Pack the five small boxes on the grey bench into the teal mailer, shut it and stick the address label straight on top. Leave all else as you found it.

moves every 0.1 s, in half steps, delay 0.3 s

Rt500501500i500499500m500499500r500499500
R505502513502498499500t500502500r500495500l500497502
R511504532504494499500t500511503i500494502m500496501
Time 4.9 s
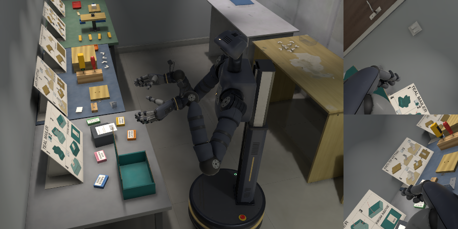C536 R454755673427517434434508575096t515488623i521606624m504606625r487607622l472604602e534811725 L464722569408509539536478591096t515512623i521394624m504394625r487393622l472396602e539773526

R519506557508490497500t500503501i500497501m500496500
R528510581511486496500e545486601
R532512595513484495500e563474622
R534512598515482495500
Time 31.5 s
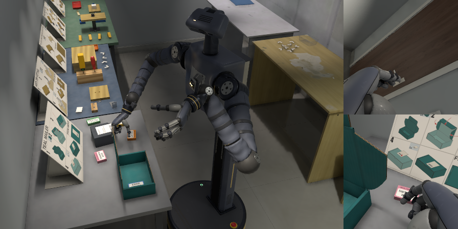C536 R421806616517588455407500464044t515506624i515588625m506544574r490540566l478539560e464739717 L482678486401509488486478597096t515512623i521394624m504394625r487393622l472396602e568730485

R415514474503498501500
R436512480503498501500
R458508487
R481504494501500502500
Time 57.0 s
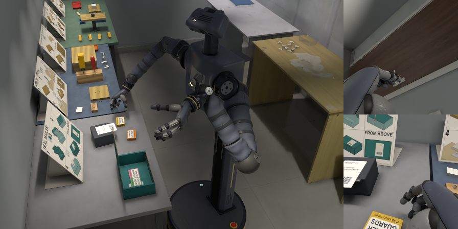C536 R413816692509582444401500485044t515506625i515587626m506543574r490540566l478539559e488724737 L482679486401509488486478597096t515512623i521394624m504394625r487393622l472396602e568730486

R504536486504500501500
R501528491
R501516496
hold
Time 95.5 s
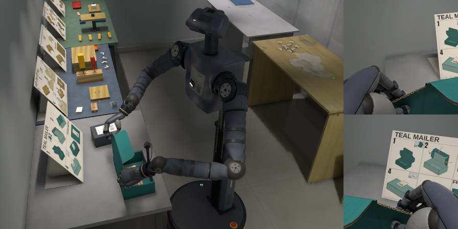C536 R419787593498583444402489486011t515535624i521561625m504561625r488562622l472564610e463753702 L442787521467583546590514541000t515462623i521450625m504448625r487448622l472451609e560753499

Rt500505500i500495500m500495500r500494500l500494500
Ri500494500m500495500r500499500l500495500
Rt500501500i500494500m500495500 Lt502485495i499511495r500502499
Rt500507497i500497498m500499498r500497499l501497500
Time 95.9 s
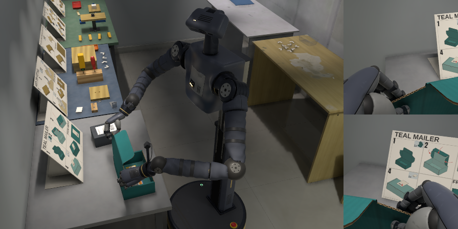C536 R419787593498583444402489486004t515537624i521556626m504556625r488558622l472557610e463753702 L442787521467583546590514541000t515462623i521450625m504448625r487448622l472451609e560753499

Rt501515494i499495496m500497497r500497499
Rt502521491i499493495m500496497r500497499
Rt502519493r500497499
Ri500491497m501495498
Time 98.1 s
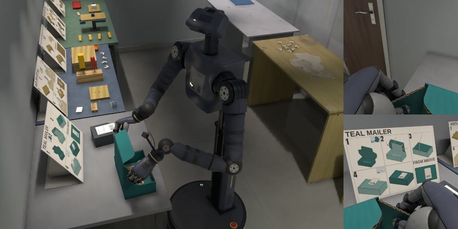C536 R428788591464580452415493552000t516541624i522555626m505554625r488554621l473551610e478773678 L449788527443580519540507591000t516462623i521448625m504448625r487448622l472451609e563776531

R526510476495504510500t499511496i499489496m500498499 L505510532498488513500m500500501
R528514484493498517500 L512516528496488520500t498490496m500501499
R529520492493496522500t497510496m499501500 L519522525496486525500
R530524496491496522500 L522526522496484527500t496491497i500513495
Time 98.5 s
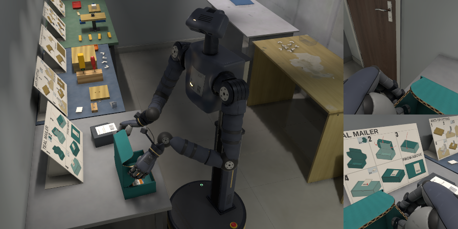C536 R431788588457578455422492562000t518541623i522558626m505551624r488554621l473551610e483776670 L449788532438578511528508596000t517462624i521446626m504450624r488450621l472451609e563779541

R529526498493496522500 L521528518498484526500e543502534
R527528497494496519500t496508497m500498500 L520530516500486525500e536498513
R525530498494494519500 L519532512500488525500e530500515
R525532498495494516500 L517534511500488523500e524500513
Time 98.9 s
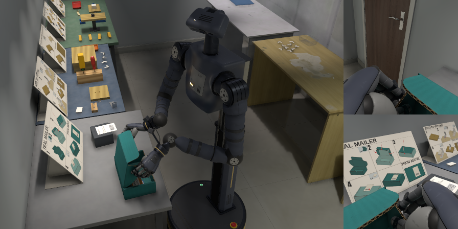C536 R436791588444567451424483563000t519542623i522559627m504552624r488553621l473551610e488777675 L454791535424565500513515598000t518462624i521445626m504451623r488450621l472451609e573781550

R520532502497494516500 L517532511501492521500e520498508
R516532503498492513500 L515532506500494517500
R513530502499492511500t496509496m501499498 L511530502498496513500
R509526501499494509500t497507497i499490497m500499499 L508524504499498511500
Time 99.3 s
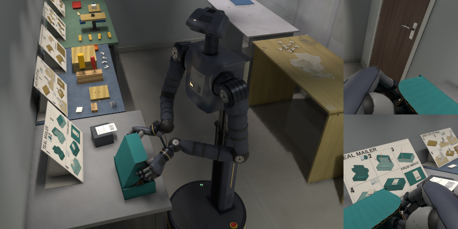C536 R441795590435556448427474563000t518541624i522559627m504551624r488553621l473551610e491778678 L458796536414550491499517599000t518462624i522446626m504451623r488450621l472451609e579780553

R506518500t499503499i499497499 L503518503500500506500
R501510497503496501500t500501500i500501500m499502501r500501500l500501500 Li498512495m500502500
Rt500499500i500503500m500503501r500503500l500503500
R497504499t500498500i500503500m500505501r500504500l500504500 L493504504
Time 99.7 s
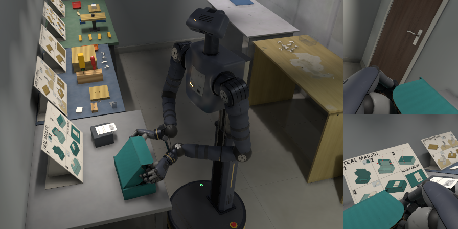C536 R443800591432548445428469562000t518539624i522558626m504551623r488553621l473551610e493778680 L461800536409540487493517598000t517462624i522447626m504450623r488450621l472451609e581780554

Rt500496500i500504500m500505501r500505500l500505500
Rt499492500i500505499m500510501r500508501l500510500
Rt498493500l500508500 L497504503
Rt498495500i499502498m500506500r500505501l501506499
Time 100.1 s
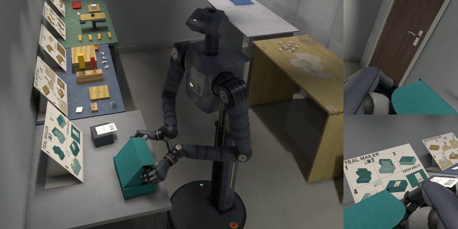C536 R443801591432549445427468561006t518538624i522563627m504554624r488557620l473555610e492778681 L461801536409540487493517598000t516462624i521448625m504450624r488450621l472451609e581780554

Rt498497500i499499499l500505500
hold
hold
Ri500499500
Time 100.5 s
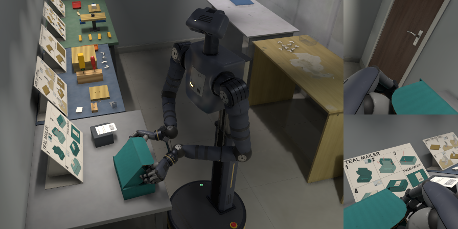C536 R443801591433549445427468561019t516530624i521566625m504564625r488564622l473564609e492778681 L461801536409540487493517598000t516462624i521448625m504450624r488450621l472451609e581780554

hold
L499504503
R503502501 Lt496490496
R514504510499494498500e493494517
R528506520499486498500
R538504529500478500500
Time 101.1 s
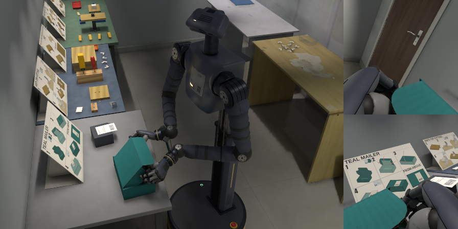C536 R444801591433549445427468561020t515529624i521565625m504564625r488565622l473567610e492778681 L461801536409540487493517598000t516463624i521448625m504450624r488450621l472451609e581780554

R542496536502474499500
R531468536508472493500
R515436533515472488500t500495500i500505500m500506500r500506500l500505500e459450573
R503416527518472485500t500486500i500513500m500514500r500510500l500512500e449444562
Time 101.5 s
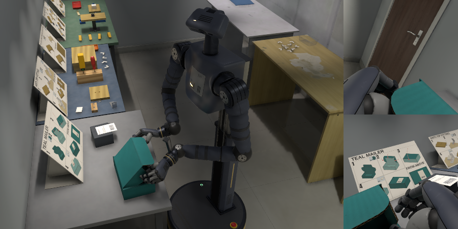C536 R452801596442550436419468549020t515529624i521565625m504564625r488565622l473567610e491774693 L461801536409540487493517598000t516463624i521448625m504451624r488450621l472451609e581780554

R496412518520474485500t500479500i500521500m500517500r500517500l499521500e449448547
R494424502522474484500t500475500i500525500m500521501r500522500l499523497e448460522
R493440486522476484500t500476500i500526500m500525500r500521501l500520494e446472495
R490456465522476484500t500482500i500517500m500523500r500522500l500515493 L498504501
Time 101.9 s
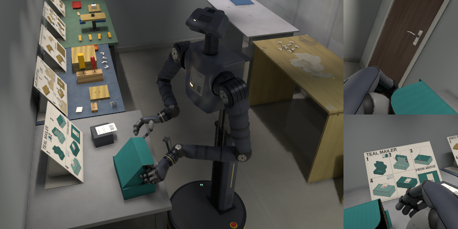C536 R454785602462564433408473527045t515517624i521577625m504576625r488575622l472580610e482762706 L461801536409540487493517598000t516463624i521448625m504451624r488450621l472451609e581780554

R489470451522474484500t500488498l500511495
R489480438521474482500t500494499i500503499r500509499l500506497
R489490430522474484500r500504499l500504498
R487496420522474484500
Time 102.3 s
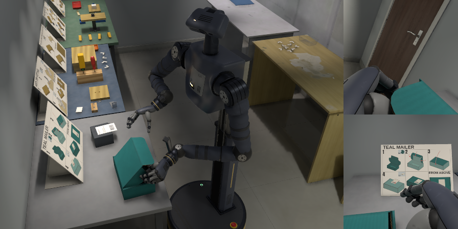C536 R453775596483578440402482505096t515492624i521603625m504604626r488603622l472600604e470759701 L461801536409540487493517598000t516463624i521448625m504451624r488450621l472451609e581780554

R485502414522476484500e448494404
R485506412521476482500e453486400 Lm500502498
R487510413522476484500e463486403
R491508429517482488500e475488422
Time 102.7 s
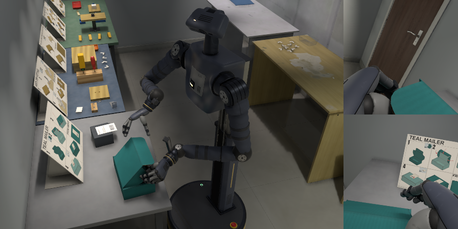C536 R451775579503588453401495484096t515488623i521603625m504605625r487606621l472604602e458759682 L461801536409540487493517598000t515463624i521448625m504451624r488450621l472451609e581780554

R493508449510488492500
R496504476505494496500
hold
hold
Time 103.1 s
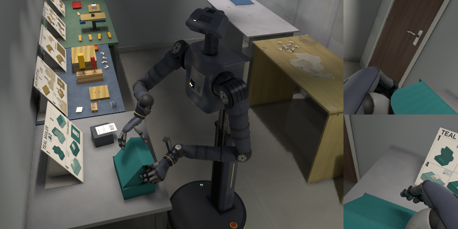C536 R449777563519592466405508470096t515488623i521603625m504605625r487606621l472604602e452756665 L461801536409540487494517598000t515463624i521449625m504451623r488450621l472451609e581780554

hold
hold
hold
R497502499
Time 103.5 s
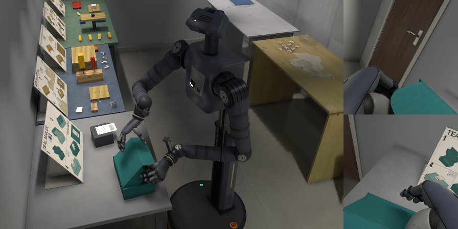C536 R449777563519592467405508470096t515488623i521603625m504605625r487606621l472604602e452756664 L461801536409540487494517598000t515463624i521449625m504451623r488450621l472451609e581780554

hold
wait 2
R503516501
R506530504
R508536506
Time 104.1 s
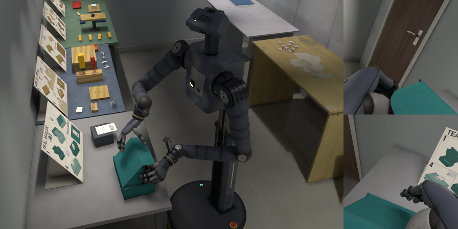C536 R449777563519592466405508470096t515488623i521603625m504605625r487606621l472604602e452756664 L461801536409540487494517598000t515463624i521449625m504451623r488450621l472451609e581780554

R506536506
R506536504500498500500
R506532504 Lt498492497i499508497m500501500
R505520502 Lt499497499i500503499
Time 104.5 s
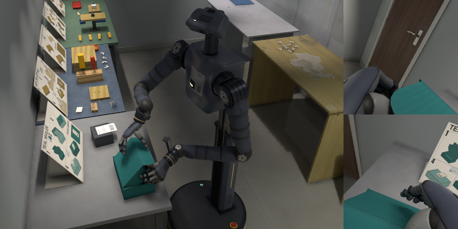C536 R451784564519592466405508470096t515488623i521603625m504605625r487606621l472604602e455759666 L461801536409540487494517598000t515463624i521449625m504451623r488450621l472451609e581780554

Lt500501500i500499500m500499500r500499500l500499500
Lt500502500i500498500m500498500r500497500l500497500
Lt500503500i500497500m500496500r500496500l500496500
R500502500500500500500 Lt500504500i500496500m500495500r500495500l500495500
